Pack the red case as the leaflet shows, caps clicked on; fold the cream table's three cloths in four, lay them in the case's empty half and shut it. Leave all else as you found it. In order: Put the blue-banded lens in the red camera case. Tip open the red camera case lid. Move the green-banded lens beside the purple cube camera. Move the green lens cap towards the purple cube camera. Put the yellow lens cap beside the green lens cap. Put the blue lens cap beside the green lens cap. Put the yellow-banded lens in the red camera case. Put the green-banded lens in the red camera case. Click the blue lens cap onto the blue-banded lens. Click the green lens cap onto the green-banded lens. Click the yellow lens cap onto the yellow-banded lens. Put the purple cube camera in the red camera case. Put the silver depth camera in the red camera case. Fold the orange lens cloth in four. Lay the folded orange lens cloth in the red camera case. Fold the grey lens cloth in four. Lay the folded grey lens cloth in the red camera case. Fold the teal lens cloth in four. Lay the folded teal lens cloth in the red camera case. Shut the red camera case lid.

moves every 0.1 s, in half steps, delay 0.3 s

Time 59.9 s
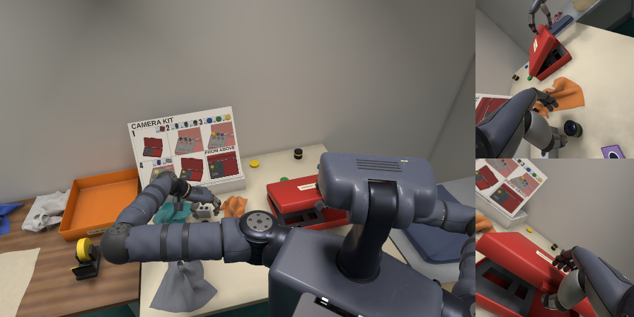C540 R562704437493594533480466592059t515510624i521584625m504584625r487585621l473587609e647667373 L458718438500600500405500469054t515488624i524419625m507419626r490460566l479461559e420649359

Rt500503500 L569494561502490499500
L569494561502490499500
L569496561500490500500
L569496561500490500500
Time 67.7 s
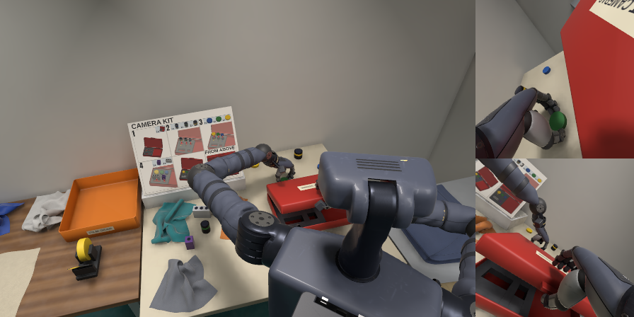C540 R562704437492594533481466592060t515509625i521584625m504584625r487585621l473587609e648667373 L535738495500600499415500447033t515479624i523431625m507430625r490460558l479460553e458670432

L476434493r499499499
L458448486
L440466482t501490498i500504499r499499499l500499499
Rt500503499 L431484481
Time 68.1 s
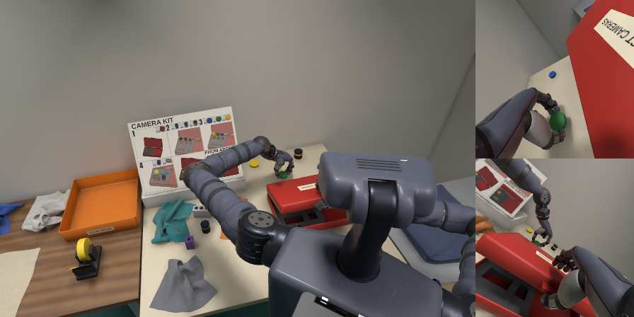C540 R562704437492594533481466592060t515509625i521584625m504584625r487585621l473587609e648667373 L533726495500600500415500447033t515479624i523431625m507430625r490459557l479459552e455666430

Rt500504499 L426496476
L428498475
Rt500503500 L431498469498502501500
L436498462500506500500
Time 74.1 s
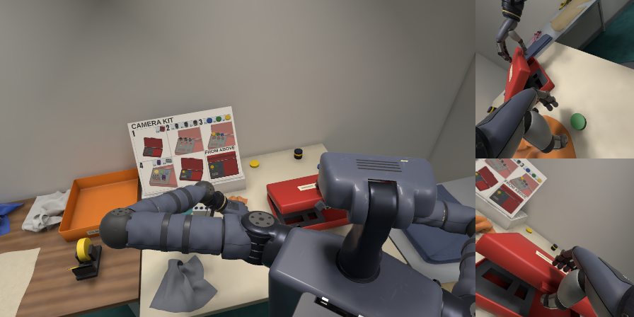C540 R562704437492594533481466592061t515508625i521584625m504584625r487585621l473587609e648667373 L486723420499600500401499489057t515489624i524417625m506417625r490460566l478461560e421641362

L503480560502466499500t500501500
L502482558502466499500
L503482557500466500500i500499500m500499500
L507482555500466500500
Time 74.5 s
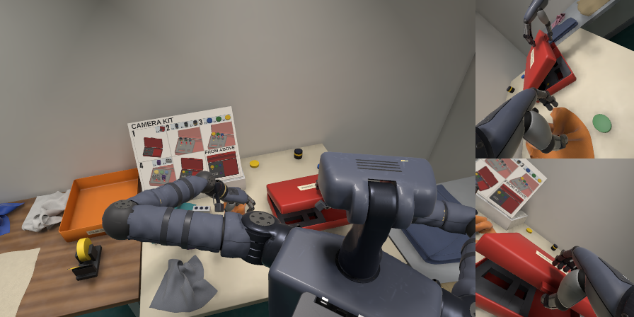C540 R562704437492594533481466592060t515509624i521584625m504584625r487585621l473587609e648667373 L487718435500600499408500461058t515490624i524417625m506416625r490460566l478461560e421640369

L513484554501466502500
L518486550501466502500
L523488547500466500500e507500539
L528490544502466499500e506512540
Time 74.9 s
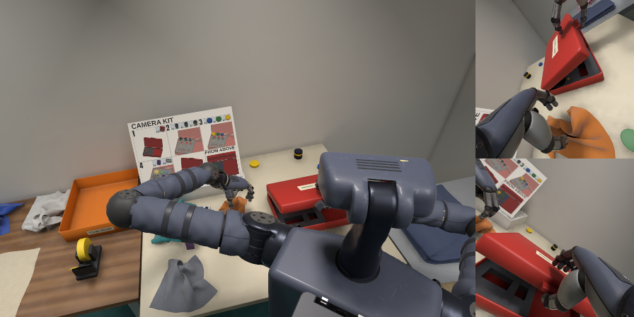C540 R561704437492594533481466592059t515509624i521584625m504584625r487585621l473587609e648667373 L487715446500600499419499442059t515490624i524416625m506416625r490460566l478461560e422638374

L530490543502464499500
Rt500502501 L530490543500464500500
L528490544501466502500
L528490544501466502500
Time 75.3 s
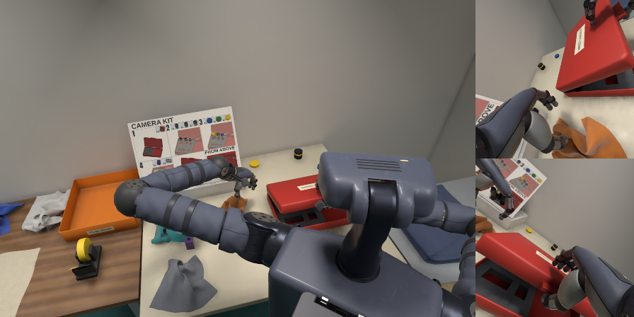C540 R561704437492594534481466592059t515510624i521584625m504584625r487585621l473587609e648667373 L494712457500600499439499421060t515490624i524416625m506416625r490460566l478461560e424639385

L528490544502464499500
L528490544502464499500
L530490543500466500500
L530490543500466500500
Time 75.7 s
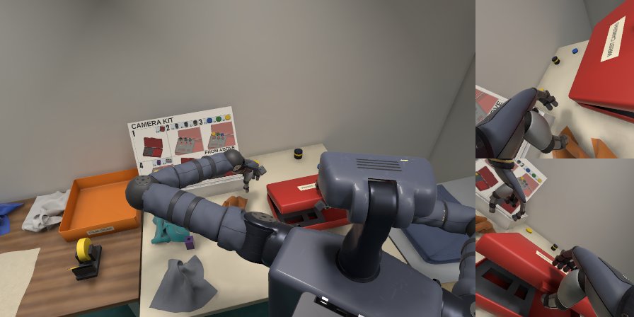C540 R561704437492594533481466592060t515509625i521584625m504584625r487585621l473587609e648667373 L500710467500600499461499408060t515490624i524416625m506416625r490460566l478461560e427647396

Rt501503499 L528492544501466502500
L528494544501466502500
L526496545500466500500
L520498546500466500500
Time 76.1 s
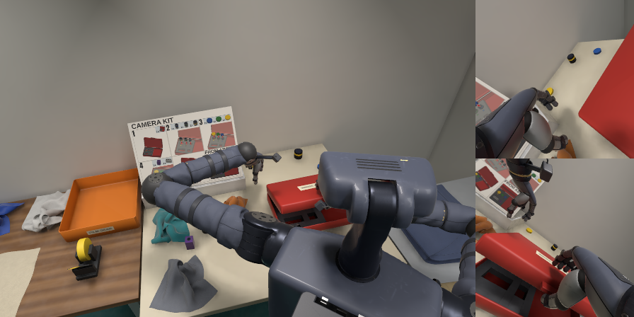C540 R562704437492594533481466592060t515509625i521584625m504584625r487585621l473587609e648667373 L505708475500600499483499402060t515490624i524416625m506416625r490460566l478461560e431654406

L511502546501466502500
L505506547501466502500
L500510547501466502500
L500512550503468501500
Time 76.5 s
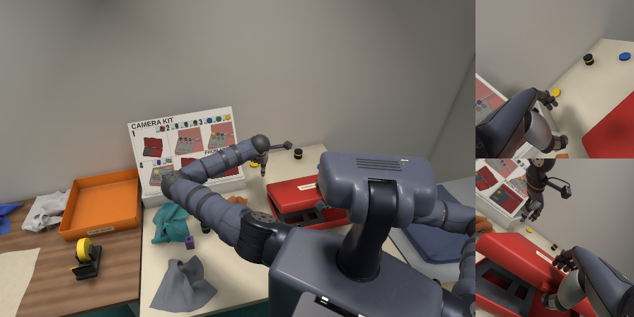C540 R562704437493594533481466592059t515510624i521584625m504584625r487585621l473587609e648667373 L510707486500600499512499401060t515490624i524416625m506416625r490460566l478461560e443665420

Rt500502501 L500512550502468499500
L500512550500466500500e547514532
L500512550501466502500
Rt500502500 L500510550501466502500
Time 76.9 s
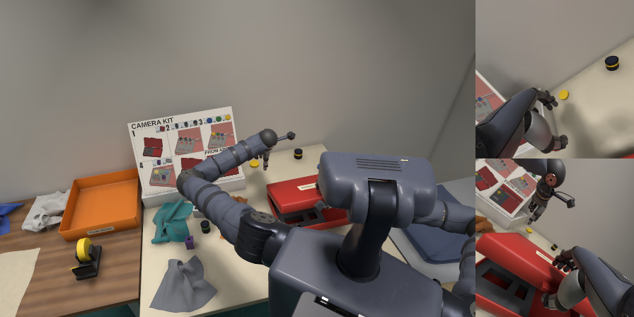C540 R562704437492594533481466592059t515510624i521584625m504584625r487585621l473587609e648667373 L510710497500600500536500407060t515490624i524416625m506416625r490460566l478461560e452671428

L499512548500466500500
L497512549502466499500
L492520549503466501500
L484530551501466502500
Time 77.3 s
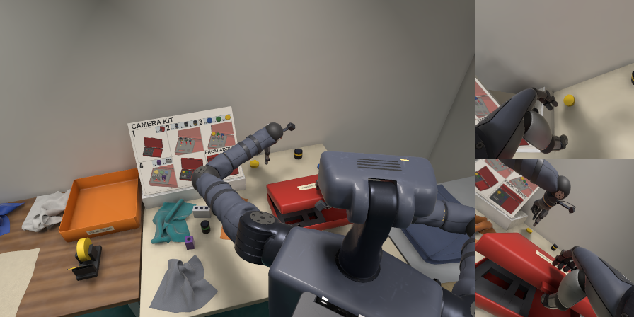C540 R562704437492594533481466592060t515509625i521584625m504584625r487585621l473587609e648667373 L510712506500600499556499417060t515490624i524416625m506416625r490460566l478461560e461673433

Rt500503500 L476542553501470502500
L468552554501474502500
L467550545503478501500
L474538532502484499500
